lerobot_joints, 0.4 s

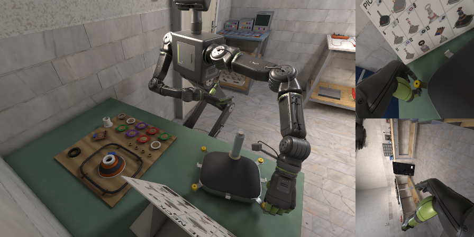R joints 40 -9 -90 95 -66 49 -119, 14 257 173, -94 11 34, -12 80 -59, 96, tips 15 -12 123, 21 106 124, 4 106 125, -13 107 122, -28 104 102. L joints 54 91 -80 58 119 -33 -20, 365 744 53, 1 -1 -100, -91 -42 0, 13, tips 15 -27 124, 15 -65 125, 6 -43 74, -10 -40 66, -22 -39 60. Torso joints 380. Base. Camera 753 774 650, -47 -63 -62, -79 62 -3
{"right_j1.pos": 39.6, "right_j2.pos": -9.3, "right_j3.pos": -90.2, "right_j4.pos": 94.9, "right_j5.pos": -65.8, "right_j6.pos": 48.6, "right_j7.pos": -118.6, "right_grip.pos": 100, "right_thumb_x.pos": 15.0, "right_thumb_y.pos": -12.1, "right_thumb_z.pos": 123.1, "right_index_x.pos": 21.1, "right_index_y.pos": 105.7, "right_index_z.pos": 124.2, "right_middle_x.pos": 4.0, "right_middle_y.pos": 106.3, "right_middle_z.pos": 125.3, "right_ring_x.pos": -12.5, "right_ring_y.pos": 106.7, "right_ring_z.pos": 121.6, "right_little_x.pos": -28.1, "right_little_y.pos": 104.4, "right_little_z.pos": 102.2, "left_j1.pos": 54.3, "left_j2.pos": 91.4, "left_j3.pos": -80.5, "left_j4.pos": 58.4, "left_j5.pos": 118.5, "left_j6.pos": -32.5, "left_j7.pos": -19.7, "left_grip.pos": 13, "left_thumb_x.pos": 14.9, "left_thumb_y.pos": -26.8, "left_thumb_z.pos": 124.2, "left_index_x.pos": 15.2, "left_index_y.pos": -65.4, "left_index_z.pos": 125.5, "left_middle_x.pos": 6.5, "left_middle_y.pos": -43.2, "left_middle_z.pos": 74.0, "left_ring_x.pos": -10.3, "left_ring_y.pos": -40.1, "left_ring_z.pos": 66.2, "left_little_x.pos": -21.8, "left_little_y.pos": -38.7, "left_little_z.pos": 60.0, "t1.pos": 380.2, "forward.pos": 0.0, "left.pos": 0.0, "turn_left.pos": 0.0}

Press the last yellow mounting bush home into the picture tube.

{"right_j1.pos": 39.6, "right_j2.pos": -9.3, "right_j3.pos": -90.2, "right_j4.pos": 94.9, "right_j5.pos": -65.8, "right_j6.pos": 48.6, "right_j7.pos": -118.6, "right_grip.pos": 100, "right_thumb_x.pos": 14.9, "right_thumb_y.pos": -12.0, "right_thumb_z.pos": 123.1, "right_index_x.pos": 21.1, "right_index_y.pos": 105.6, "right_index_z.pos": 124.3, "right_middle_x.pos": 3.9, "right_middle_y.pos": 106.3, "right_middle_z.pos": 125.3, "right_ring_x.pos": -12.6, "right_ring_y.pos": 106.7, "right_ring_z.pos": 121.6, "right_little_x.pos": -28.2, "right_little_y.pos": 104.3, "right_little_z.pos": 102.2, "left_j1.pos": 54.2, "left_j2.pos": 91.4, "left_j3.pos": -80.5, "left_j4.pos": 58.6, "left_j5.pos": 118.5, "left_j6.pos": -32.3, "left_j7.pos": -19.6, "left_grip.pos": 0, "left_thumb_x.pos": 15.8, "left_thumb_y.pos": -38.6, "left_thumb_z.pos": 121.5, "left_index_x.pos": 17.1, "left_index_y.pos": -50.2, "left_index_z.pos": 121.5, "left_middle_x.pos": 6.5, "left_middle_y.pos": -43.4, "left_middle_z.pos": 71.1, "left_ring_x.pos": -10.3, "left_ring_y.pos": -40.1, "left_ring_z.pos": 63.2, "left_little_x.pos": -20.8, "left_little_y.pos": -39.7, "left_little_z.pos": 58.0, "t1.pos": 380.2, "forward.pos": 0.0, "left.pos": 0.0, "turn_left.pos": 0.0}
